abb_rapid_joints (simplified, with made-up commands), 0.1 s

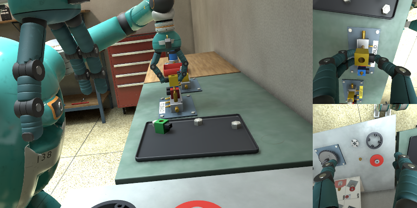R joints 17 133 29 101 -47 95 122, 408 -328 238, 0 0 -100, 0 100 0, 126, tips 0 -75 146, 12 74 147, -12 74 147. L joints 108 88 -60 117 -72 99 -115, 438 275 120, 1 0 -100, -99 -15 -1, 39, tips 0 28 145, 12 -28 147, -12 -28 147. Torso joints 386. Base. Camera 574 -616 317, -20 93 -30, 98 17 -13
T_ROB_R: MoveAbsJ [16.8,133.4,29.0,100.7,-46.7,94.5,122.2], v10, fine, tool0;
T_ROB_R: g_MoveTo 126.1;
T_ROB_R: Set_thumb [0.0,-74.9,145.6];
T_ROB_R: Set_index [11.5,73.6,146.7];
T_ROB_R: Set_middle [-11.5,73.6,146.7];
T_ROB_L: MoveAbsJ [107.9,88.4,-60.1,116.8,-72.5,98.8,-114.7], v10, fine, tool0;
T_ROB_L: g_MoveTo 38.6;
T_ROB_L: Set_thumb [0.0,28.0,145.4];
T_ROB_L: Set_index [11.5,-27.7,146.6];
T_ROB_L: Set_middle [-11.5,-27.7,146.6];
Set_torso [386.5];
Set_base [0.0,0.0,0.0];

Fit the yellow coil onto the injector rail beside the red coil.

T_ROB_L: MoveAbsJ [106.4,88.4,-60.5,117.9,-73.7,97.1,-114.3], v80, fine, tool0;
T_ROB_L: g_MoveTo 23.5;
T_ROB_L: Set_thumb [0.0,13.6,140.9];
T_ROB_L: Set_index [11.5,-15.6,143.6];
T_ROB_L: Set_middle [-11.5,-16.7,143.6];
Set_base [-0.1,0.2,0.0];
